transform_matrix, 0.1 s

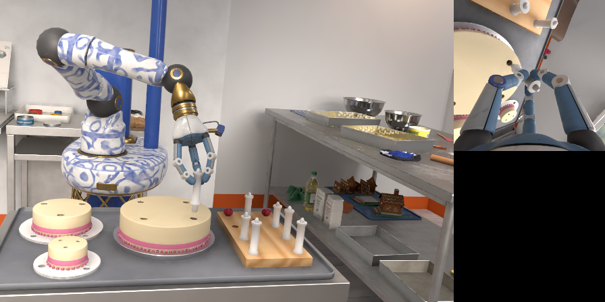R 555 288 178, 46 26 -85, 88 -8 46, 12, tips 0 -10 147, 9 5 147, -19 11 147. Base. Camera 1620 207 480, -97 13 -21, 11 99 9
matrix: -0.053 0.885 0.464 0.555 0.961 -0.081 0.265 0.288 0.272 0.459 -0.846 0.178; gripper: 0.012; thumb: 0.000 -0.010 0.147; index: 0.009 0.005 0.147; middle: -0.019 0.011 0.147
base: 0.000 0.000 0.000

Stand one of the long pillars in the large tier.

matrix: -0.050 0.890 0.454 0.554 0.959 -0.085 0.271 0.288 0.280 0.448 -0.849 0.173; gripper: 0.000; thumb: 0.000 -0.006 0.145; index: 0.005 0.005 0.145; middle: -0.008 0.004 0.141
